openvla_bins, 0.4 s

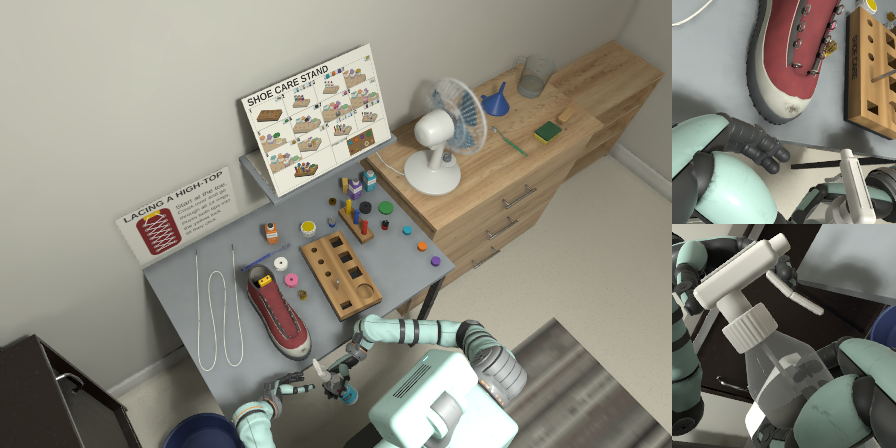R 1 465 1391, -2 82 -57, -88 25 40, 12, tips 11 27 102, 18 58 104, 4 46 103. L -83 420 1361, 90 -14 41, 42 10 -90, 62, tips 13 -2 105, 18 -77 105, 4 -76 105. Base. Camera 1505, 3 -55 -83

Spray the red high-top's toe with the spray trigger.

128 128 129 128 128 128 2 129 128 129 128 128 128 128 128 128 128 128 128 128 128 128 196 128 128 128 128 128 128 128 128 128 128 128 128
